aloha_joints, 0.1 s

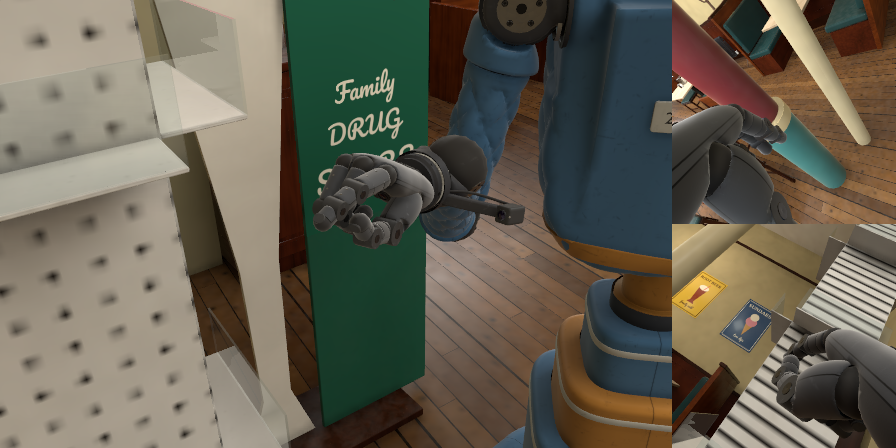R joints 2 14 8 135 -31 -44 35, 511 -404 1085, 79 -40 -47, 42 -21 88, 0, tips 35 77 95, 30 110 120, 6 40 65, -13 37 59. L joints 130 4 -81 75 86 -98 70, 497 -39 1321, 0 0 -100, -100 0 0, 96, tips 17 13 122, 29 -106 123, 6 -107 125, -18 -107 121. Torso joints 374. Camera 967 -290 1373, -85 -22 -48, -22 97 -6
[2.266, 0.077, -1.411, 1.314, 1.499, -1.716, 1.229, 1.00, 0.017, 0.013, 0.122, 0.029, -0.106, 0.123, 0.006, -0.107, 0.125, -0.018, -0.107, 0.121, 0.041, 0.243, 0.140, 2.348, -0.538, -0.767, 0.611, 0.00, 0.035, 0.077, 0.095, 0.030, 0.110, 0.120, 0.006, 0.040, 0.065, -0.013, 0.037, 0.059, 0.374]

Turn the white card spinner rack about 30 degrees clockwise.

done
